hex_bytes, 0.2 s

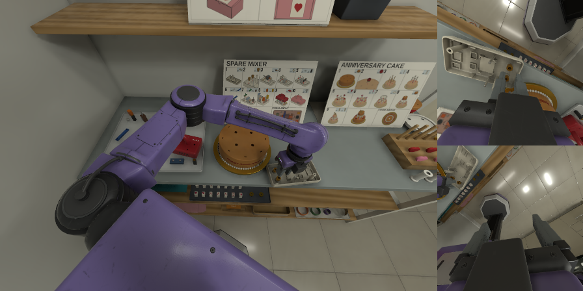R 424 250 13, 0 100 0, 86 0 -52, 94. L 242 541 258, 0 100 0, -97 0 -24, 22. Base. Head 31 55. Camera 624, 0 82 57, 100 0 0

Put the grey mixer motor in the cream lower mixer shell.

8008008008008008000006E38DE6E78097FF6E7C4E800800800800800
